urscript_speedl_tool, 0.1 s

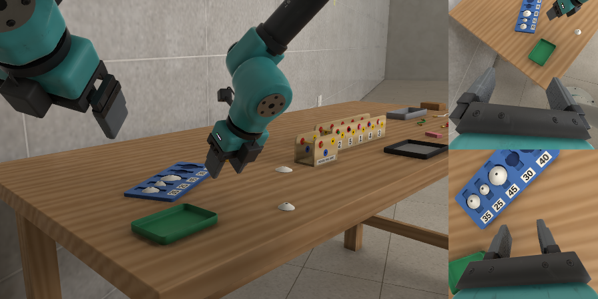R -2 224 811, -35 81 47, 81 1 58, 48. L -172 63 484, 3 64 77, 94 24 -24, 94. Camera 282, 0 23 97, 100 1 0

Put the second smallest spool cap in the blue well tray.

speedl(in_tool([-0.179, 0.066, -0.119, -0.04, -0.23, -0.02]), a=5) # right
rq_move(125) # right
speedl(in_tool([0.000, 0.000, 0.000, 0.00, 0.00, 0.00]), a=5) # left
rq_move(0) # left
